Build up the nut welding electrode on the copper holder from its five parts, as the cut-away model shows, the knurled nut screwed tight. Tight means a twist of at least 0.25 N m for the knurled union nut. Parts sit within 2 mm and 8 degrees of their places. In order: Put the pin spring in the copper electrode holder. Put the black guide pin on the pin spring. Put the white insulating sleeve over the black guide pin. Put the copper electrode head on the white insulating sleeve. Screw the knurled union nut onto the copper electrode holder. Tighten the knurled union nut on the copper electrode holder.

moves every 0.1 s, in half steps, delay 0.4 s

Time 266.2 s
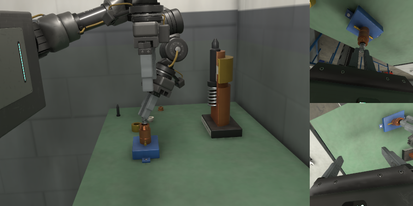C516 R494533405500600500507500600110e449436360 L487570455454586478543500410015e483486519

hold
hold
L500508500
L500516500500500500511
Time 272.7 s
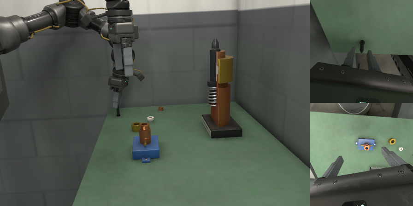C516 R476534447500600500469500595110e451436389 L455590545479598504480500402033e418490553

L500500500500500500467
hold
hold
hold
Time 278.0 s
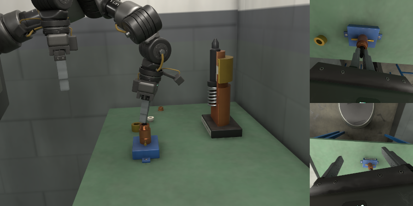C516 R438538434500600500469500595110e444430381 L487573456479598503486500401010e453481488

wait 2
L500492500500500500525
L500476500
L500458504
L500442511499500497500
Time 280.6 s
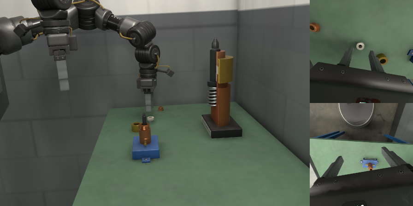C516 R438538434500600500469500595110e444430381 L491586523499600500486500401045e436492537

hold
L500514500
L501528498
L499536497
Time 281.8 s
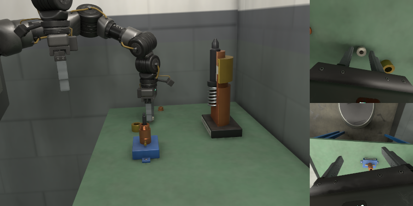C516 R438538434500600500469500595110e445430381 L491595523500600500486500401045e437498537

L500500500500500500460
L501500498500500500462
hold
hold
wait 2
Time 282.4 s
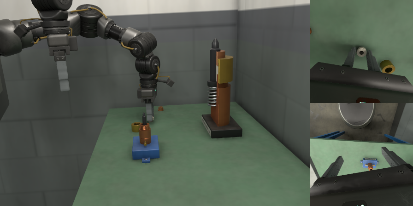C516 R438538434500600500469500595110e445430381 L491595523500600500486500401026e437498537

L498484499
L499468497
L499448487500498500500
L497438471500494500500
L497428446500492500500
L495426426499492502500
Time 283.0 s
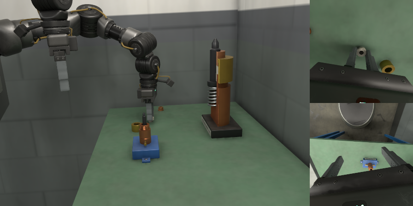C516 R438538434500600500469500595110e445430381 L491593522500600500486500401025e437496537

L495430411499492502500
L496436404500492500500
L495446400500492500500e517458451
L495452400499492502500e517450440
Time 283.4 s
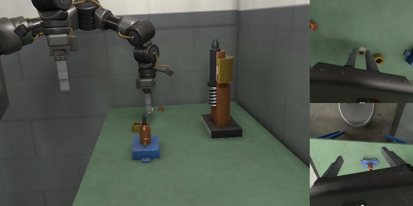C516 R438538435500600500469500595110e445430381 L491580515501600500490500401025e437488534

L495456395499492502500e520456434
L494460393500492500500e520466434
L493470390500492500500
L494474393500492500500e520476428
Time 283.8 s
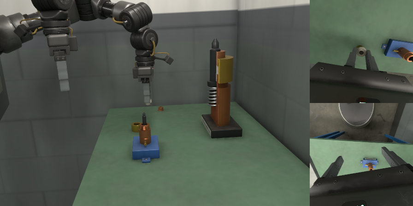C516 R438538434500600500469500595110e444430381 L490568495500600500495500400025e440479524

L496484404500492500500e515474430
L494492417498494499500e514482438
L496500437497496501500
L499504458
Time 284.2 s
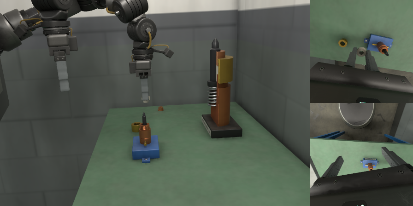C516 R438538434500600500469500595110e444430381 L489561473500600500501500400025e444473510

L501506478500498500500
L499504491
L499500497
hold
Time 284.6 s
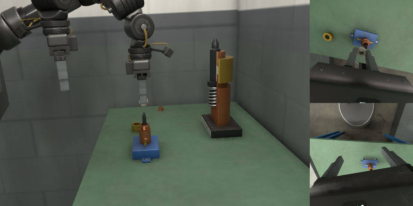C516 R438538434500600500469500595110e445430381 L488559458500600500505500400025e447471500

hold
L500500500
hold
L498508499
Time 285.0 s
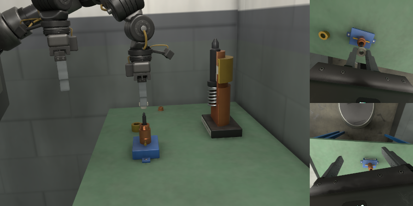C516 R438538434500600500469500595110e445430381 L488560456500600500506500400025e447472499

L498520499
L498532499
L500538500
L500542500
L500544500
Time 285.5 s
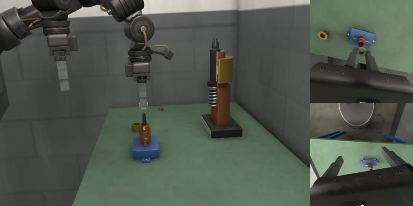C516 R438538434500600500469500595110e445430381 L488562456500600500506500400025e448473499

L498536499500492500500
L499522502500480500500
L499510502500470500500
L498502499500466500500
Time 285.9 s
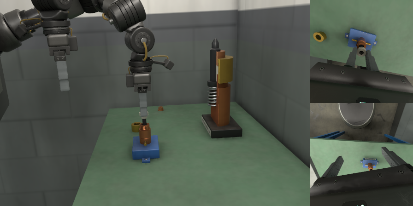C516 R438538434500600500469500595110e445430381 L488570456500600500506500400025e450478500

L499500497500466500500
L501500498500466500500
L501500498500466500500
L502498501500466500500
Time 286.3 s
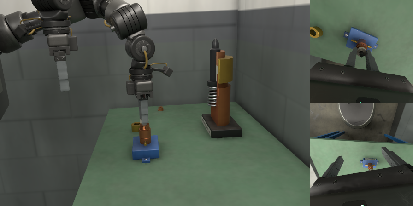C516 R438538434500600500469500595110e445430381 L487573456500600500524500403025e451482501

L501500503500466500500
L499502502500466500500
L498506499500472500500
L498510499
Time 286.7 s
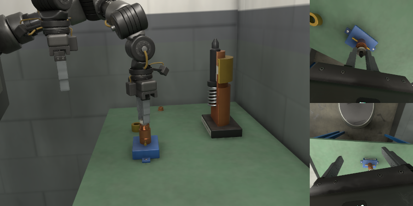C516 R438538434500600500469500595110e445430381 L488573456500600500547500411025e451483501

L500510500
hold
hold
hold
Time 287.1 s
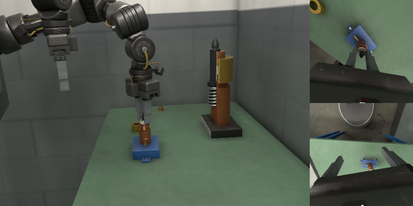C516 R438538434500600500469500595110e445430381 L487574456500600500562500422025e452485502

L498500499500500500511
hold
L500500500
hold
L500492500500500500504
L500476500e492474499
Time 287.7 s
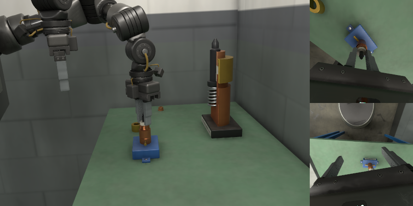C516 R438538434500600500469500595110e445430381 L487575456500600500562500421031e452486502

L499456502e483448493
L499440506e478438495
L504438530501500498500
L511448570502500496500
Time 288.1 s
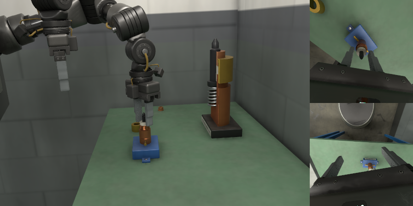C516 R438538434500600500469500595110e445430381 L488574456500600500562500421040e451484502

L516470605
L517488618503502497500
L517502616503502497500
L518508615503502497500
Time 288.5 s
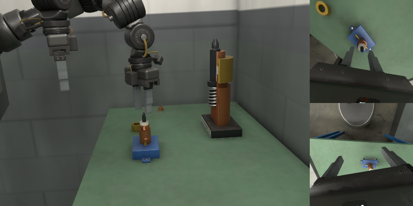C516 R438538434500600500469500595110e445430381 L488562460501600500562500421040e446474505

L517512612503500497500e474506554
L516518614503500497500
L517522616502502496500
L518526615502502496500
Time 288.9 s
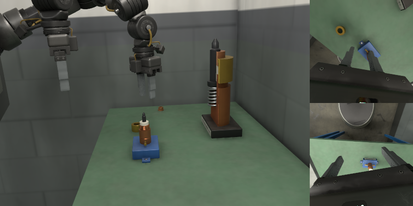C516 R438538435500600500469500595110e445430381 L492560483503600502561500421040e441473518

L516528614503500497500
L516532609503500497500
L518534610504502495500
L516538609e493544532
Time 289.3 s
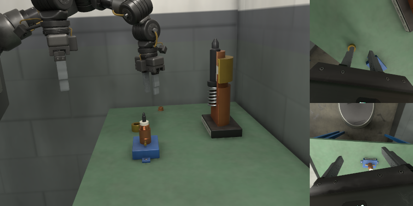C516 R438538434500600500469500595110e444430381 L495564507505600503560499420040e436477528

L516542609504502495500e497558532
L517548607e503564523
L515550596502500496500e507562514
L513548580502500496500e508554506
